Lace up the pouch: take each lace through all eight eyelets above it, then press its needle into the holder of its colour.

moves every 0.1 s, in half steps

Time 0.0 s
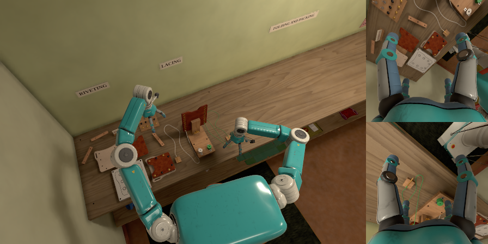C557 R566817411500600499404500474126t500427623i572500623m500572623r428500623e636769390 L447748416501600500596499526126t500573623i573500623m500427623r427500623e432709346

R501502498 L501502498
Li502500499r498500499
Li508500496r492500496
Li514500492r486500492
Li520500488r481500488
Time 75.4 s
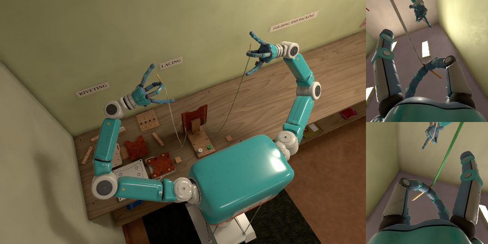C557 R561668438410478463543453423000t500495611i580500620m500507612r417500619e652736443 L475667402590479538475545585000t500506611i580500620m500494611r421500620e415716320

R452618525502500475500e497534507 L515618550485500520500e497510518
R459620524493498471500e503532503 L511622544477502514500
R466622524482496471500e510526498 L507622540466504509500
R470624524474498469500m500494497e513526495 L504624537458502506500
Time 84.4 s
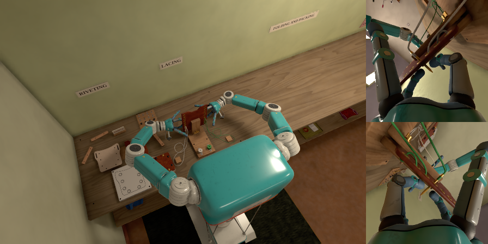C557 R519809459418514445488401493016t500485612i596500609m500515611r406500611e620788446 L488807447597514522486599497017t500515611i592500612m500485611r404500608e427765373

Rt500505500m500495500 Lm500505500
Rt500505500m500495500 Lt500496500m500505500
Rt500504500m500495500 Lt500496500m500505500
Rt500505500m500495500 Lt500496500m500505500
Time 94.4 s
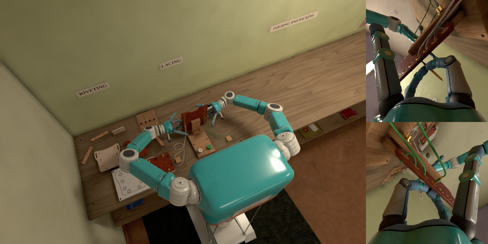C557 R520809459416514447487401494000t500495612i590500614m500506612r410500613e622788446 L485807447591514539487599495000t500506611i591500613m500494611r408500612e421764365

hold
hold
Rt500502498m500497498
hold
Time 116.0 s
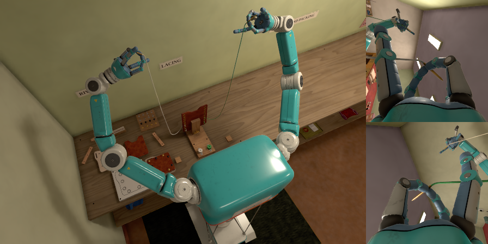C557 R559648463414467462520546414000t500494611i579500620m500507611r421500620e629725449 L458647421587468538451452572000t500506611i587500616m500493612r421500620e422712347

R428596515510498476500 L540598563490500524500
R438604517510498478500 L531604555490498522500
R449608517511498479500 L523610547492498523500
R459612519518500484500 L516614539500498524500
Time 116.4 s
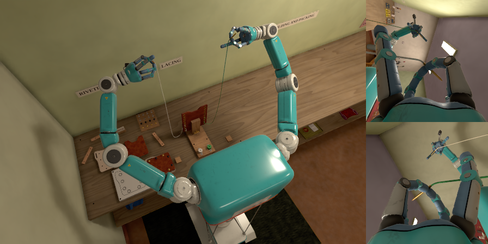C557 R545671468410484459529550418000t500494611i579500620m500507611r421500620e626732452 L464670434590485540458449575000t500506611i587500616m500493612r421500620e421717351

R465614520524500489500 L511616535509498526500e491526507
R469618521532500492500 L507618534516496529500
R472618520539500495500 L505618533523498532500
R475620518544498499500 L505620528530500532500
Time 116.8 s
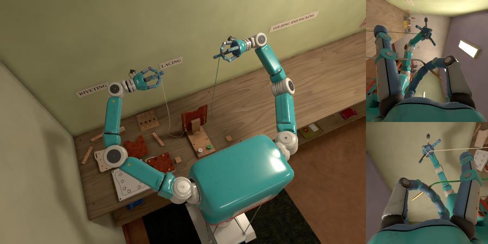C557 R539694472410498457532565431000t500494611i579500620m500507611r421500620e624742454 L465693441591498541468433568000t500506611i587500616m500493612r421500620e418724353

R479620517544496504500 L504620526531500533500
R480620515545496506500 L503620523534500532500
R482620512545494506500 L505620519535502530500
R483622508543494508500 L506624516534504528500e492550508
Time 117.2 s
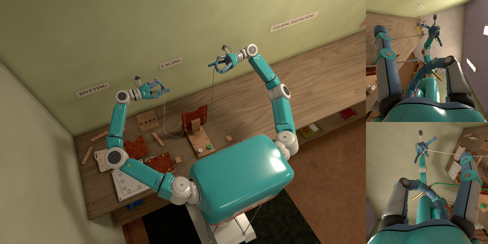C557 R534724476411510455530587461000t500494611i579500620m500507611r421500620e623755454 L466723447590511542489412546000t500506611i587500616m500493612r421500620e416735355

R487624505539494510500 L505622513533504525500e493552506
R488622502535494511500 L507622509529504519500m500506495e494552499
R489622500528494510500 L508622506526504516500
R493622497526494511500 L508622501525504513500
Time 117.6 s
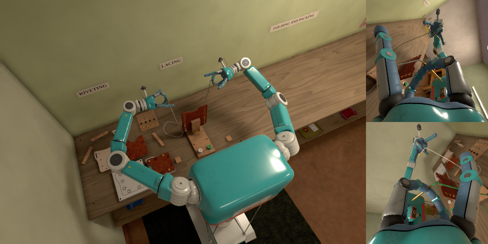C557 R532748477412514454524595482000t500494611i579500620m500507611r421500620e623770452 L467747450589514542502404528000t500505611i587500616m500493612r421500620e415748356

R495618496524496510500 L506618501524502510500
R495616496522496510500 L504616500522502510500
R495612496518496510500 L504612500519502511500
R495610496514496508500 L506610501516502509500
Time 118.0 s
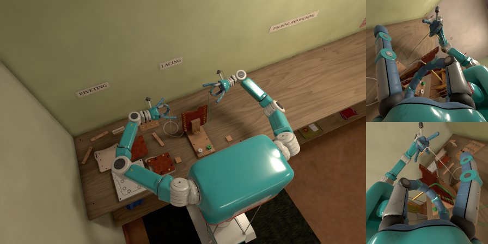C557 R530776476413514453516599499000t500494611i579500620m500507611r421500620e623784448 L468775451589515543511401510000t500505611i587500616m500493612r421500620e416763355

R495606496513498506500 L508606501513502506500
R490598493509498504500 L513598501507502503500e518548510
R481590489 L520590504
R470572485 L530570511
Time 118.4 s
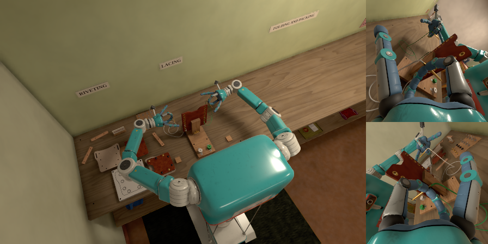C557 R527797474413514453513599504000t500494611i579500620m500507611r421500620e619793443 L471796452589514543513401506000t500505611i587500616m500493612r421500620e420775357

R461552483 L539552515
R461530483 L541530516
R464514482 L540514513502500501500
R470504485 L532504512t500497498m500507495
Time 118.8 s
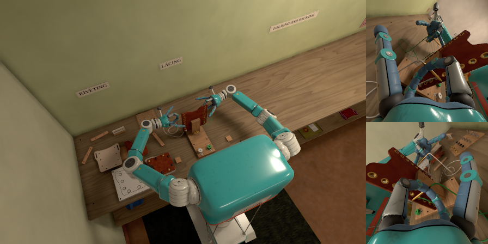C557 R518803471413514453513599504000t500494611i579500620m500507611r421500620e613796441 L480802456589514543513401505000t500505611i587500616m500493612r421500620e424780362

R477502488 L525502507
R488502493 L512502503
hold
L501500498
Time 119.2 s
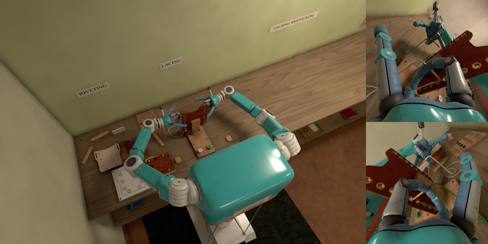C557 R516803470413514453513599504000t500494611i579500620m500507611r421500620e611796441 L482802457589514543513401505000t500505611i587500616m500493612r421500620e426781363

R501500498
hold
hold
hold
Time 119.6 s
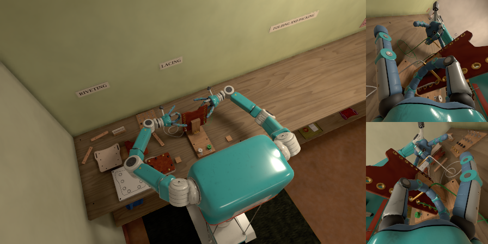C557 R516803470413514453513599504000t500494611i579500620m500507611r421500620e611796441 L482802457589514543513401505000t500505611i587500616m500493612r421500620e426781363

hold
hold
hold
hold
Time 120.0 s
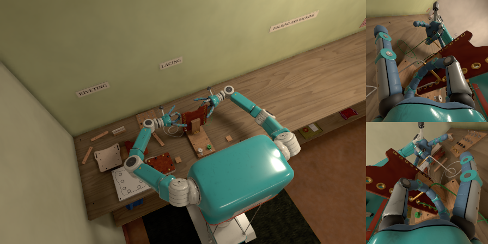C557 R516803470413514453513599504000t500494611i579500620m500507611r421500620e611796441 L482802457589514543513401505000t500505611i587500616m500493612r421500620e426781363

Lt500498498m500508494
hold
hold
R500502496502508501500 L507500499498500499500
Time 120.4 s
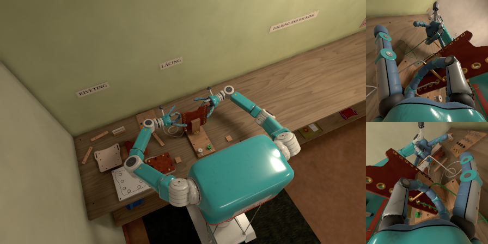C557 R516803470413514453513599504000t500494611i579500620m500507611r421500620e611796441 L482802457589514543513401505000t500507611i587500616m500494612r421500620e426781363

R497502492504514502500 L513498499
R499502493502514501500 L513498499498500499500
R501500494501510503500 L509500500
R501502492 L507502494
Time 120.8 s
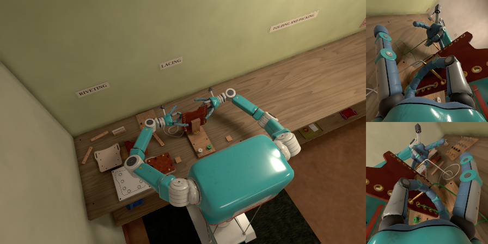C557 R515803469408513462512599505000t500494611i579500620m500507611r421500620e616800439 L484801457589514543513401507000t500507611i587500616m500494611r421500620e426781364

R504502486500502500500 L506502487
R510502478 L506502476
R513502471 L510502467501500498500
R515502465 L511502465t500496497m500506495
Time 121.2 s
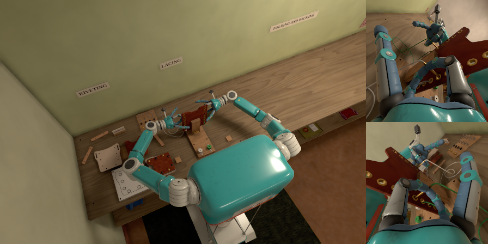C557 R517803464408514462513599505000t500494611i579500620m500507611r421500620e620802437 L486802452589514543512401506000t500507611i587500616m500494611r421500620e424781360

R514502467 L512502466
R511502474 L509502474
R506502481 L506502481
R505502489 L502502490
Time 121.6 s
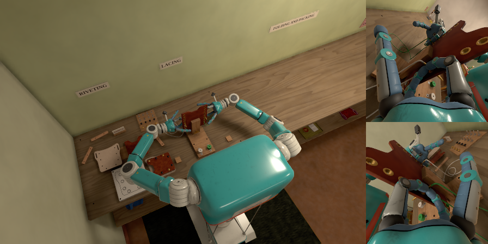C557 R519803459408514462513599505000t500494611i579500620m500507611r421500620e625804435 L488802447589514543512401506000t500507611i587500616m500494611r421500620e421782356

hold
hold
hold
hold
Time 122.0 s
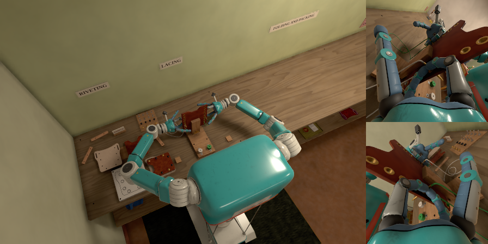C557 R520803459408514462513599505000t500494611i579500620m500507611r421500620e625804434 L488802447589514543512401506000t500507611i587500616m500494611r421500620e421782355

hold
hold
hold
hold
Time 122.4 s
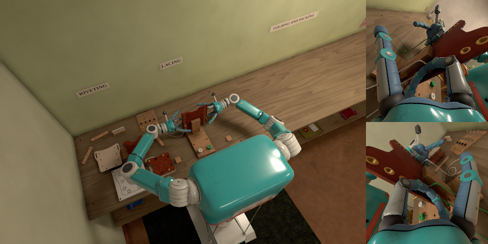C557 R520803459408514462513599505000t500494611i579500620m500507611r421500620e625804434 L488802447589514543512401506000t500507611i587500616m500494611r421500620e421782355

hold
hold
hold
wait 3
Rm500496498 Lt500497498m500504497
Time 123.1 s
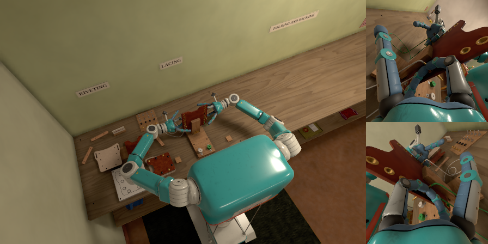C557 R520803459408513462513599505000t500494611i579500620m500507611r421500620e625804434 L488802447589514543512401506000t500507611i587500616m500494611r421500620e421782355

Rt500501499m500499499 Lt500499499m500501499
Rt500499500m500501500 Lt500501500m500499500
Rt500497500m500502500 Lt500503500m500498500
Rt500496500m500504500 Lt500504500m500496500
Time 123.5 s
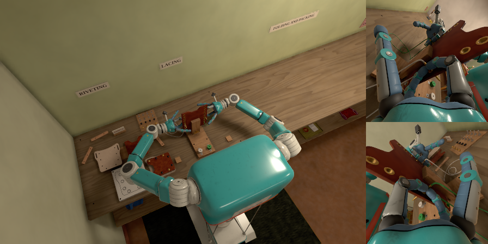C557 R520803459408513462513599505001t500493611i579500620m500508611r421500620e625804434 L488802447589514543512401506001t500508611i587500616m500493611r421500620e421782355

Rt500493500i503500498m500506500r497500498 Lt500506500i501500499m500494500r498500499
Rt500492500i509500495m500507500r490500494 Lt500507500i505500496m500492500r491500495
Ri510500494r487500492 Lt500505500r487500492
Rt500497500i513500492r488500492 Li507500494r488500492
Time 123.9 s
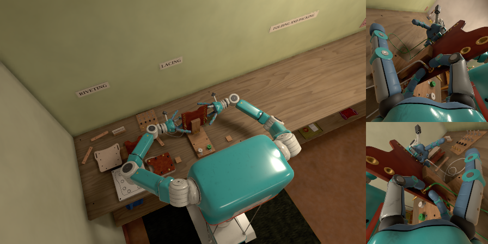C557 R520803459408514462513599505016t500485611i587500615m500514611r411500614e625804434 L488802447589514543512401506016t500515611i591500613m500486611r411500615e421782355

Ri510500493r492500494 Li506500495r491500493
Rr495500496
R509500504i503500497 L492500494
R520498509r498500498 L481498489502502501500r498500498
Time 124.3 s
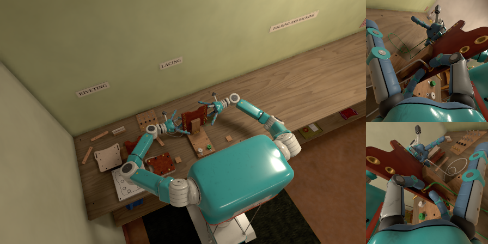C557 R521803460408513462513599505018t500484611i595500610m500515611r405500609e625804435 L486802446589514543512401506018t500516611i596500609m500484611r405500609e421782355

R526498509 L473498486502504501500e489486491
R531500505500498500500i503500497r499500499 L475500483502504501500
R530500491i503500497 L485500474
R527500479 L500502465500504500500
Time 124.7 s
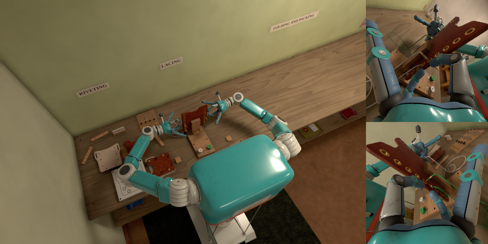C557 R527802460409514462513599505018t500484611i593500611m500515611r404500608e630804434 L482801442590514541513401505018t500516611i596500609m500484611r404500608e419780352

R516502472 L508502466
R509506474 L511504474
R503504484 L508504486
R502502494
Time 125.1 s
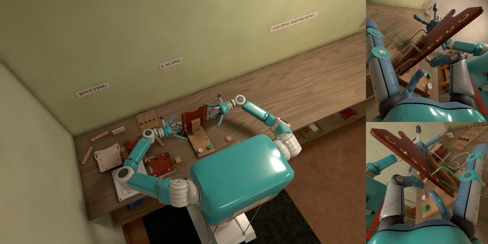C557 R529803456409514462513599505018t500484611i593500612m500515612r404500608e634805431 L484802437591514540513401505018t500516611i596500609m500484611r404500608e417780348

hold
hold
R490502493500506500500 L510502502500494500500
R479502489500514500500 L520502504500486500500
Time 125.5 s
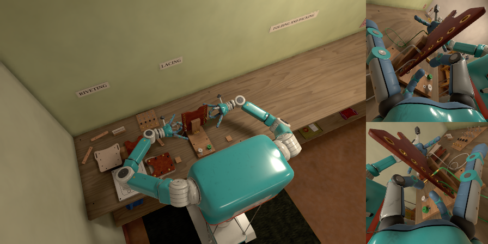C557 R527803455407514465513599504018t500484611i593500612m500515611r404500608e634806431 L485802438589514543513401505018t500516611i596500609m500484611r404500608e417780348

R476502485500518500500 L524502504500482500500
R476500485500518500500e503510488 L524502504500482500500
R480500487501516498500e501508492 L522502505500484500500
R483500488500512500500e502504496 L518502503500488500500
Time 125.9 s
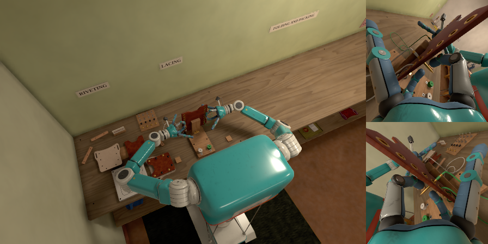C557 R522803453404514476514599503018t500484611i593500612m500515611r404500608e635808429 L490802440583514553512401507018t500516611i596500609m500484611r404500608e417782346

R490502493500508500500e503502499 L512502503500492500500
R495502496500504500500e501500498 L506502501
hold
hold
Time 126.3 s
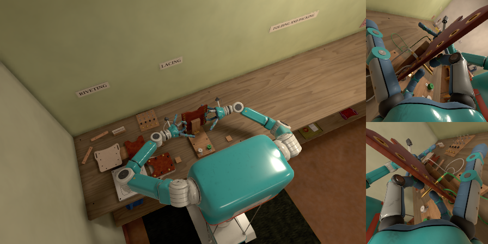C557 R521803452403514479514599502018t500484611i593500612m500515611r404500608e635808428 L491802440582514555512401507018t500516611i596500609m500484611r404500608e417782346

hold
Rt500504500m500495500 Lt500496500m500504500
Rt500505500 Lt500495500m500505500
Rt500505500m500494500 Lt500495500m500505500
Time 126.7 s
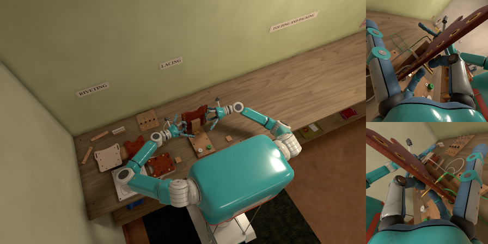C557 R521803452403514479514599502010t500488611i593500612m500512612r404500608e635808428 L491802440582514555512401507011t500512611i596500609m500488612r404500608e417782346

Rt500505500m500494499 Lt500495500m500506500
Rt500505500m500494499 Lt500495500m500506500
Rt500505500m500494500 Lt500495500m500506500
Rt500502500m500499500 Lt500495500m500506499
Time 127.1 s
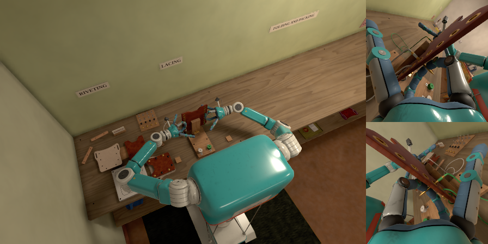C557 R521803452403514479514599502001t500492612i593500612m500507612r404500608e635808428 L491802440582514555512401507001t500507612i596500609m500492613r404500608e417782346

Rt500501498i502500498m500498497r502500502 Lt500499498m500503497r501500501
Ri501500499r504500503 Li498500502r502500502
Rr504500504
Ri501500499m500498499r504500503 Lt500499499i497500502r503500503
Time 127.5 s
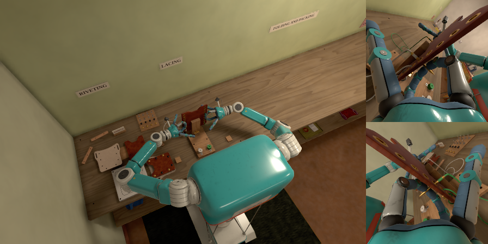C557 R521803452403514479514599502001t500492611i591500613m500507610r407500611e635808428 L491802440582514555512401507001t500508611i595500610m500493611r405500610e417782346

Li498500502m500502499r504500503
hold
Li497500502r503500502
Ri502500498r501500501 Li499500501
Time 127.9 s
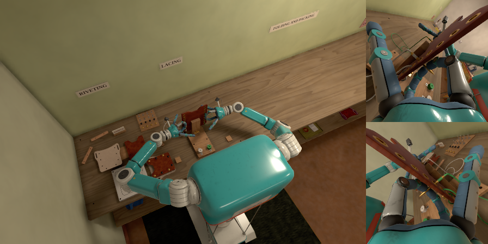C557 R521803452403514479514599502002t500492611i590500614m500507611r409500613e635808428 L491802440582514555512401507002t500508611i592500612m500493611r409500613e417782346

hold
Rt500501500 Li499500501m500502499
Ri502500499m500499500r500500499 Lt500499500i499500501m500501500
Rt500499500i501500499m500501500r499500499 Lt500501500m500499500
Rt500498500m500502500r499500499 Lt500502500m500498500
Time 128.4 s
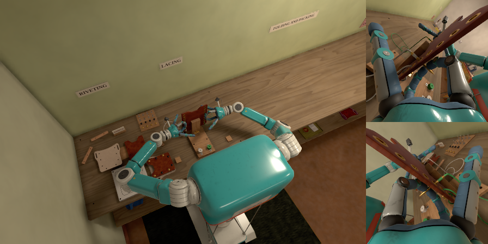C557 R521803452403514479514599502002t500492611i590500614m500508611r410500613e635808428 L491802440582514555512401507002t500508611i591500613m500492612r410500613e417782346

Rt500496500m500504500 Lt500504500m500496500
Rt500495500i499500501m500505500 Lt500505500m500495500
Rt500497500i502500499r498500499 Li502500498r497500498
Rt500498500i505500496m500503500r496500497 Li503500497r496500497
